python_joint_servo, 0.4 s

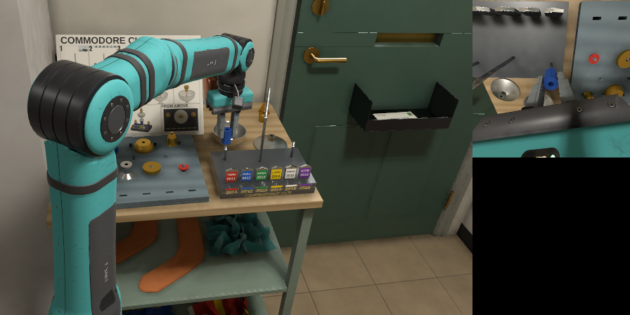R joints 22 0 105 0 75 -50, 610 -217 908, 0 0 -100, -48 88 0, 24. Camera -502 -244 1590, 82 0 -57, 5 -100 8
arm.servo_j([0.377, 0.003, 1.834, 0.000, 1.302, -0.872])
arm.gripper.move(0.024)

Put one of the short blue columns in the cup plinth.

arm.servo_j([0.377, 0.006, 1.852, 0.001, 1.279, -0.872])
arm.gripper.move(0.000)
